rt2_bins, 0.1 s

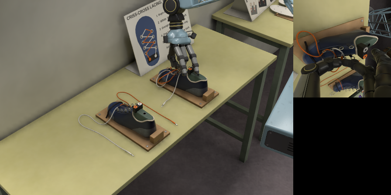R 673 -296 105, -29 35 -89, -79 44 43, 0, tips 0 -12 159, 30 96 176, 0 8 161, -30 95 176. Base. Camera 60 969 1087, 41 -66 -63, -86 -52 -2

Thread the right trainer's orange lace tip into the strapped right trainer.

0 128 128 127 128 128 128 255 128 128 128 128 128 128 128 128 128 128 128 128 128 128 128
